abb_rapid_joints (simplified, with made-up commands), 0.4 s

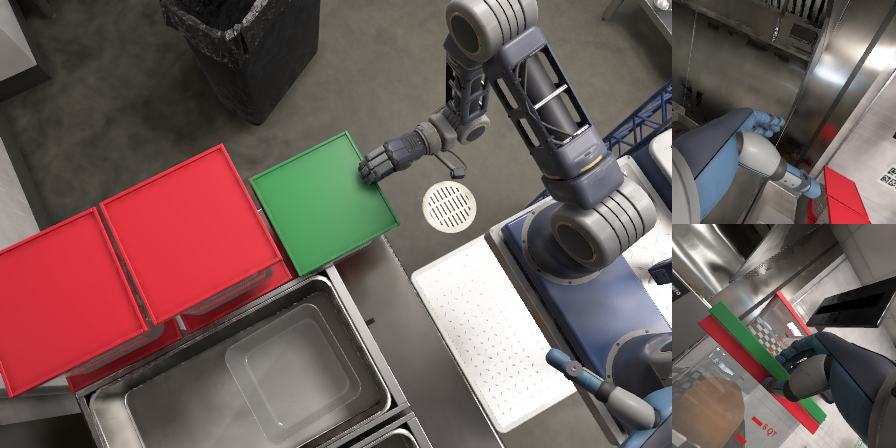R joints 81 59 -3 133 -84 -96 -11, 445 -419 162, 82 0 -58, 58 -1 82, 21, tips 13 22 104, 18 56 105, 4 56 105, -10 55 102. L joints -2 -34 13 117 -7 15 93, 539 -13 714, 66 -71 -24, -74 -66 -7, 81, tips 13 10 103, 18 -89 104, 3 -89 105, -11 -90 102. Torso joints 738. Camera 678 -129 1234, -12 -22 -97, -88 47 0
T_ROB_R: MoveAbsJ [80.9,59.0,-3.4,133.1,-83.8,-96.3,-11.3], v10, fine, tool0;
T_ROB_R: g_MoveTo 20.6;
T_ROB_R: Set_thumb [13.1,22.4,104.0];
T_ROB_R: Set_index [17.7,55.6,105.1];
T_ROB_R: Set_middle [3.6,55.5,105.0];
T_ROB_R: Set_ring [-10.2,54.8,102.3];
T_ROB_L: MoveAbsJ [-2.0,-33.6,13.1,116.7,-7.4,15.3,93.0], v10, fine, tool0;
T_ROB_L: g_MoveTo 80.6;
T_ROB_L: Set_thumb [12.6,10.3,103.3];
T_ROB_L: Set_index [17.8,-89.0,104.3];
T_ROB_L: Set_middle [3.4,-89.5,105.3];
T_ROB_L: Set_ring [-10.6,-90.1,102.1];
Set_torso [737.7];

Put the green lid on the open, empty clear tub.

T_ROB_R: g_MoveTo 0.0;
T_ROB_R: Set_thumb [15.5,51.2,92.4];
T_ROB_R: Set_index [16.8,37.5,99.4];
T_ROB_R: Set_middle [3.6,44.8,101.8];
T_ROB_R: Set_ring [-10.4,45.0,100.4];
